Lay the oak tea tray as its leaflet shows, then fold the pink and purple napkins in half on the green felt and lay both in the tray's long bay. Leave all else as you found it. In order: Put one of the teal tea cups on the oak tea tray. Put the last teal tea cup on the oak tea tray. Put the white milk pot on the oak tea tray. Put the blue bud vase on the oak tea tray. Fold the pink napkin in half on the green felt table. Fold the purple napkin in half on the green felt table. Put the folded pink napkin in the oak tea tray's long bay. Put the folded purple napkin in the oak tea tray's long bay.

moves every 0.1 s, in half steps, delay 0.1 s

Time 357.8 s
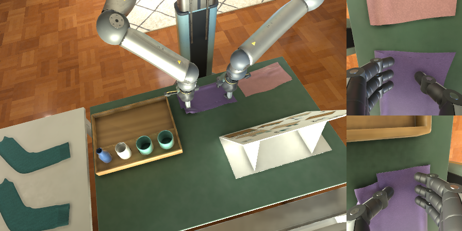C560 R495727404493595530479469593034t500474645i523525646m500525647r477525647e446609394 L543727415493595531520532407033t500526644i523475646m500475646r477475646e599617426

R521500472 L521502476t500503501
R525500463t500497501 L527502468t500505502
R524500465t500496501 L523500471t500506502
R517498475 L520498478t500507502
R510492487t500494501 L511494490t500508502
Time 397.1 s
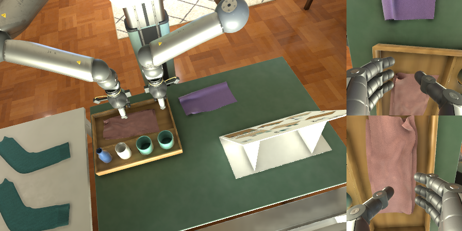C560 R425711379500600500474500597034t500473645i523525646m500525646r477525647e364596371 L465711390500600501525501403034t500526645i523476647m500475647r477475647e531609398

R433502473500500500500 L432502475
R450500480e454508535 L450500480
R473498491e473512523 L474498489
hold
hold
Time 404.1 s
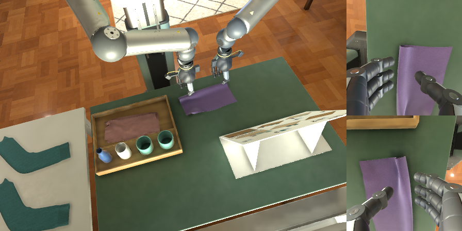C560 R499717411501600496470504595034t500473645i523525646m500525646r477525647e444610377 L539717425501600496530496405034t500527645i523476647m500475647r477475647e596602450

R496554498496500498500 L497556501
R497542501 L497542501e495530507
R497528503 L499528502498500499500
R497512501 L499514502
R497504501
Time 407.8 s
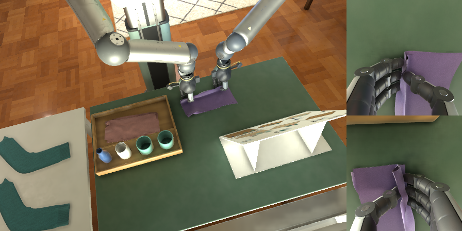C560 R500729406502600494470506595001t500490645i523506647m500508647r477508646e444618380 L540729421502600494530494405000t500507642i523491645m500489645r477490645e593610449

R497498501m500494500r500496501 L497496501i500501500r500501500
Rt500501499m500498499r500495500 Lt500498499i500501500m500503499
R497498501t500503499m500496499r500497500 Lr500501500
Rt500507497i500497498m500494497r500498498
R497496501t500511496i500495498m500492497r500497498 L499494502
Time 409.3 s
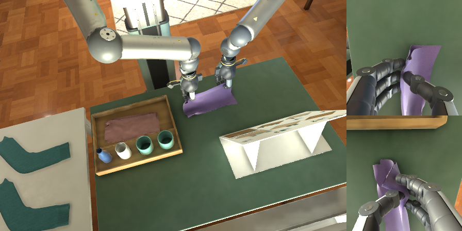C560 R501716401500600500470500595000t500494645i523496645m500510649r477500645e442610376 L542716415500600500530500405000t500507642i523493645m500489646r477492645e594603447

hold
hold
hold
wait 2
R494478499 L492476499
R489452495 L487452494
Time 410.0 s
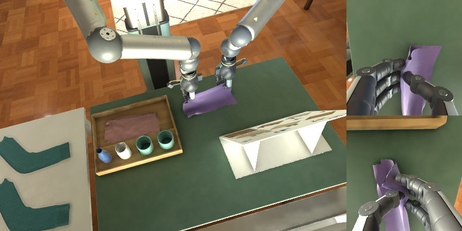C560 R501716401500600500470500595000t500494645i523496645m500510649r477500645e442609376 L542716415500600500530500405000t500507642i523493645m500489646r477492645e594603447

R482430492e483454479 L481430489
R472420488e476438474 L471418485
R454428476e463426471 L454428476e482464451
R434444465502502501500e445434470 L435444463
R421460457 L422460453
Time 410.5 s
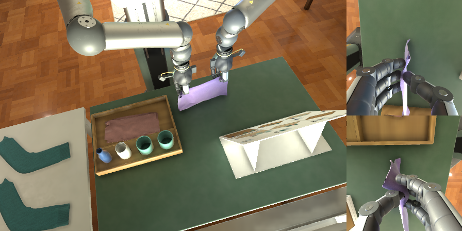C560 R494697396500600499470501595000t500494645i523496645m500510649r477500645e435596369 L534698410500600500530500405000t500507642i523493645m500489646r477492645e593595442

R413474454 L415474450501502498500e440484407
R415484455 L415482450e427474406
R414490456499502502500 L415488450500502500500e428484419
R414492456 L417492451e424496428
R417494455502502501500 L417496451500502500500
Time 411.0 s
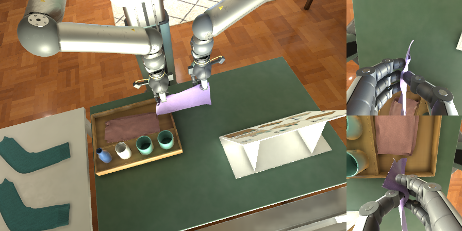C560 R471692383500600500471500596000t500494645i523496645m500510649r477500645e412586363 L511692396500600500528500404000t500507642i523493645m500489646r477492645e576590418

R415498455502502501500 L415498450
R414498452500502500500e404502506 L415496450
R413500454500502500500e404506511 L415498450499502502500e411484449
R414498456e408500517 L415498450e407480453
R417498455500502500500e421492521 L418498452498502499500
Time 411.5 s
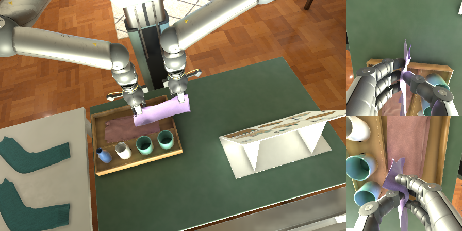C560 R447692370500600500473500596000t500494645i523496645m500510649r477500645e385585364 L488692381500600501527500404000t500507642i523493645m500489646r477492645e553589402

R418498454 L418498452
R419498456499502502500 L420498453499502502500
R421498457 L423498452
R434498465500502500500 L434498461
R450498474 L450498470498502499500
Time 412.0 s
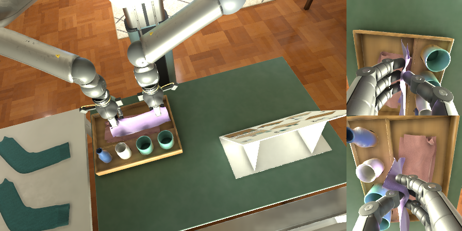C560 R424692357500600500474500597000t500494645i523496645m500510649r477500645e364584371 L465692368500600501526501403000t500506642i523493645m500489646r477492645e529590394

R473498486 L474498484
L494498498
R504496502
L503498503499500502500
L501498503
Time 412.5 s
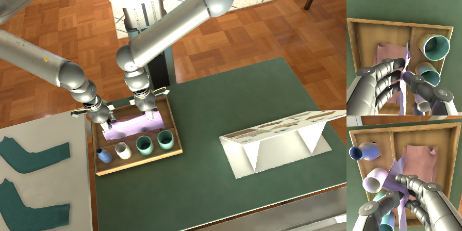C560 R419692354500600500475500597000t500494645i523496645m500510649r477500645e359584374 L460692364500600500525500403000t500506642i523493645m500489646r477492645e521590393

hold
L501498503
L503498503
hold
hold
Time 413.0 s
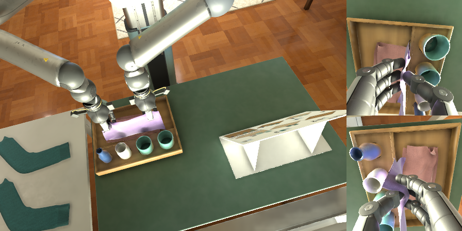C560 R419692354500600500475500597000t500494645i523496645m500510649r477500645e359584374 L460692365500600500525500403000t500506642i523493645m500489646r477492645e521590393

hold
hold
hold
hold
hold
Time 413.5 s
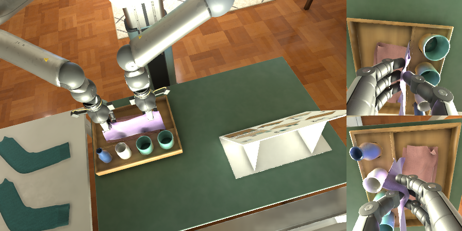C560 R419692354500600500475500597000t500494645i523496645m500510649r477500645e359584374 L460692364500600500525500403000t500506642i523493645m500489646r477492645e521590393

hold
hold
hold
R499518506 L501518507
R498538514 L499538513
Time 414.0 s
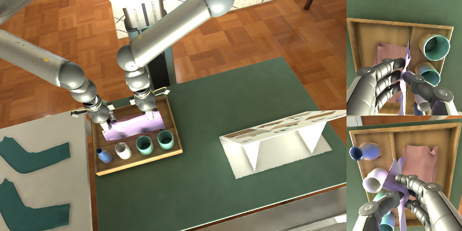C560 R419692354500600500475500597000t500494645i523496645m500510649r477500645e359584374 L460692365500600500525500403000t500506642i523493645m500489646r477492645e521590393

R495550526504500502500e508526497 L495552526504500502500
R491554535506500501500e511528496 L491556535506500502500m500504499
R489556545508500501500e508528497 L489556545508500501500
R489554552510500502500 L489554552510500502500
R487552555512500503500 L490554554512500503500i500501500
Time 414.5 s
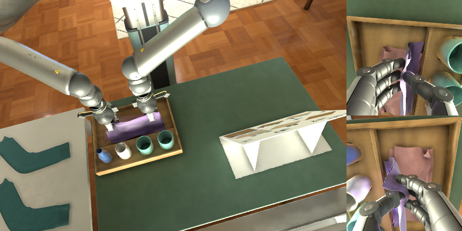C560 R417707362499600506475494597000t500494645i523496645m500510649r477500645e360590373 L458707373499600506525506403000t500506642i523493645m500489646r477492645e519599394

R488550554512500503500 L490552553511500505500
R488548554512500503500e502544505 L488548554511500505500
R489542552512500503500e499546508 L489542552512500503500
R490530544512500503500 L490532544512500503500
R493522532509500504500 L492522534510500502500
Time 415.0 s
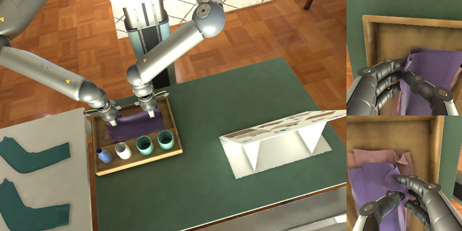C560 R413720376496598517475482595000t500494645i523496645m500510649r477500645e361601374 L455720387496599517525517405000t500507642i523493645m500489646r477492645e517611397

R497510516 L497510516506500502500
hold
hold
R501498503
L501498503
hold
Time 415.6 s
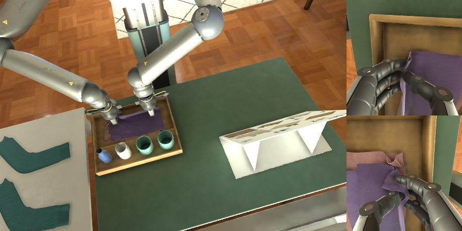C560 R413723379495598520475479595000t500494645i523496645m500510649r477500645e362603374 L454723390495598520524521405000t500507642i523493645m500489646r477492645e517614397

hold
R504498502 L501498503
hold
R503498503
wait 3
R503486493496500498500 L503484493496500498500
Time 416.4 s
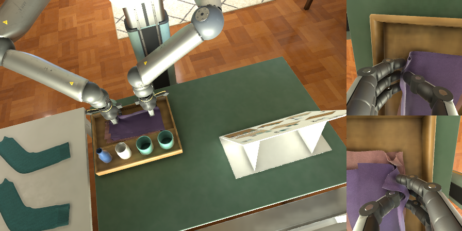C560 R413723380494598520475479595000t500494645i523496645m500510649r477500645e362603374 L454723390495598520524521405000t500507642i523493645m500489646r477492645e517614397

R507474479493500497500 L506470481492500499500
R511462465490500498500 L511456465488500497500e507460490
R515454456488500497500 L516446452486500496500
R518450443485500496500 L519442441486500496500
R516452437484500497500 L521446437486500496500
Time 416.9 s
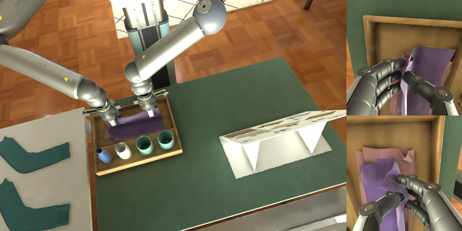C560 R415715372497599513475487596000t500494645i523496645m500510649r477500645e360599374 L456714382497599512525513404000t500507642i523493645m500489646r477492645e519606395

R519458436486500498500 L519452436486500496500
R518466438488500497500 L517460440488500497500
R514478452492500499500 L514474452492500499500
R511486465494500499500 L511484465494500498500
R507496483 L505494483496500498500
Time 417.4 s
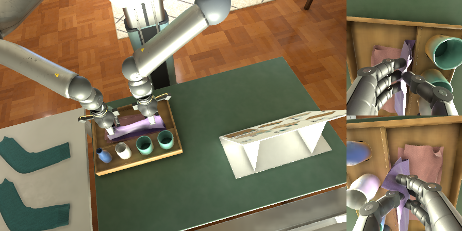C560 R419705355499600501475499597000t500494645i523496645m500510649r477500645e361593373 L460703365499600502525502403000t500507642i523493645m500489646r477492645e519597394

R502504496 L504504495
R500516504 L503516503
R499524506e508510497 L501524507
R500526511502500501500e511510496 L499528513502500501500
R498524514504500500500e508510497 L497528518504500502500
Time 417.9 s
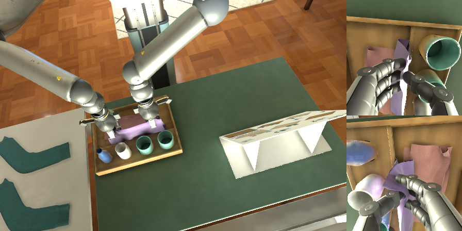C560 R420708353500600500475500597000t500494645i523496645m500510649r477500645e362595372 L461705363500600500525500403000t500507642i523493645m500489646r477492645e518598394

R495526526508500501500 L494532530507500503500
R491528535510500502500 L492534538512500503500
R491528542512500503500 L489536545512500503500
R490528544514500504500 L489536552512500503500
R488524547514500504500 L487532555514500504500
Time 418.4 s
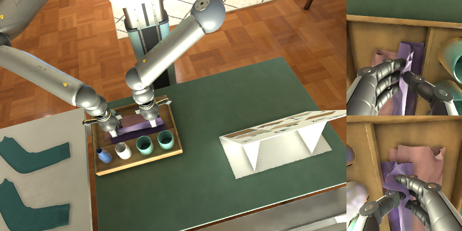C560 R418716360498600508475492596000t500494645i523496645m500510649r477500645e364598372 L459715371498600508525508404000t500507642i523493645m500489646r477492645e517605395

R491518546514500504500 L489526552514500504500
R492512540511500505500 L492518544511500505500
R494508530509500504500 L494512534509500504500
R496504520 L497506523
R498502514 L497502516
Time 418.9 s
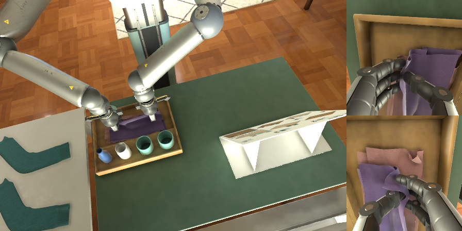C560 R415721371495598519475480595000t500494645i523496645m500510649r477500645e365602372 L456721383495598519524520405000t500507642i523493645m500489646r477492645e516612397

L498500510
Le492494499
hold
hold
hold
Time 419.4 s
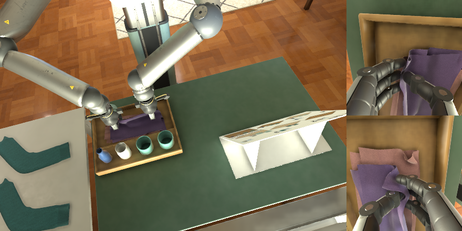C560 R415722372495598520475479595000t500494645i523496645m500510649r477500645e365603372 L455722385495598520524521405000t500506642i523493645m500489646r477492645e516612397

hold
L503498503
L505498504
L504498502
hold
hold
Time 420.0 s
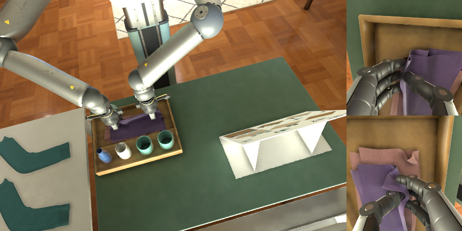C560 R415722372495598520475479595000t500494645i523496645m500510649r477500645e365603372 L455722385495598520524521405000t500506642i523493645m500489646r477492645e516612397

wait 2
R499496506t500505497i500503501m500492497r500503501 L501496507t500500501i500497500m500501499r500498500
R498494510t500490500i500519503m500506498r500516502 L500494511t500513503i500486502m500490501r500487502
R497494516t500476500i500530502m500516498r500528502 L497494516t500526503i500476502m500479501r500479502
R496494524t500471501i500532501m500522499r500532501 L495494522t500530502i500473501r500475501
R494494528t500476500 L496494524t500524501i500482500m500482500r500482500
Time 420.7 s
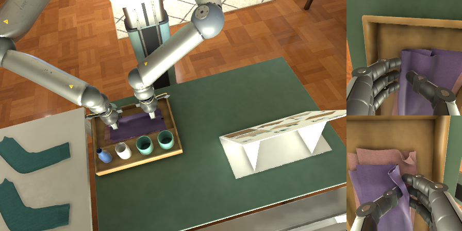C560 R414721374495598520475479595010t500487645i523510647m500514647r477513647e364602373 L455721387495598520524521405018t500516644i523482647m500481647r477482647e517612397

R494492530t500483499i500517499m500516499r500515499 L495492526i500489500m500489500r500488500
R494490530 L495490526i500495500
R494488528 L496488524r500497500
R495482526498500499500t500498500 L498482521498500499500
R497474523496500498500i500501500 L497474518496500498500
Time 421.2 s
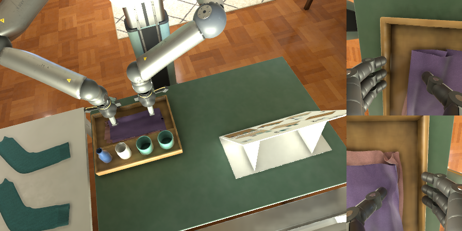C560 R412719381495598520475480595059t500461645i523537646m500537646r477538647e360602375 L453719393495598520524520405058t500539645i523462647m500463647r477463647e519612397

R499462517494500498500 L498462514494500498500
R498448514490500498500 L498448510490500498500
R497430512486500498500e472464514 L499432508488500497500
R500420511486500496500e469458517 L501420509486500496500
R501420509486500496500e470460520 L501420507485500496500e498438488
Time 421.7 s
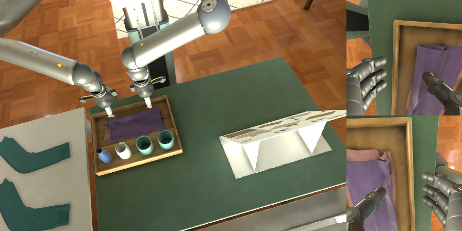C560 R411707385497599512475488596060t500460645i523538646m500538646r477538646e352596379 L452707396497599513525513404059t500540645i523462647m500462647r477462647e521605395

R499426506486500496500e473464517 L500426504485500496500e489422491
R501442503488500497500 L500442504488500497500e483436493
R502458501492500499500 L500458504493500497500e488448497
R501478503496500500500 L501478503e490470498
hold
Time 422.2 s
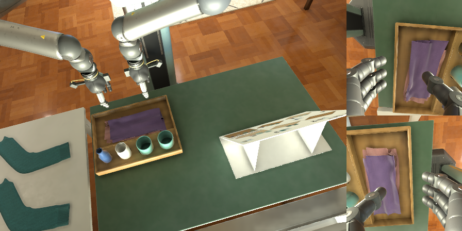C560 R411690386500600500475500597060t500460645i523538646m500538646r477538646e345587383 L452690396500600500525500403059t500540645i523462647m500462647r477462647e519588393

hold
hold
hold
hold
hold
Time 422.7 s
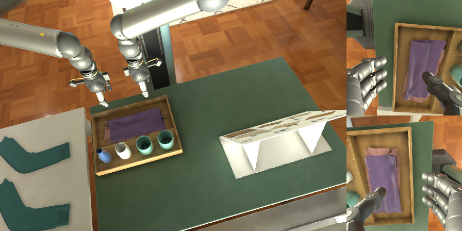C560 R411689386500600500475500597060t500460645i523538646m500538646r477538646e345587383 L452689396500600500525500403059t500540645i523462647m500462647r477462647e519587393

L501498503
hold
hold
hold
hold
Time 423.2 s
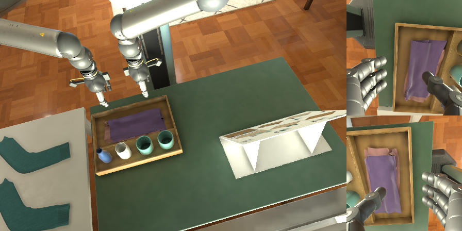C560 R411689386500600500475500597060t500460645i523538646m500538646r477538646e345587383 L452689396500600500525500403059t500540645i523462647m500462647r477462647e519587393

done
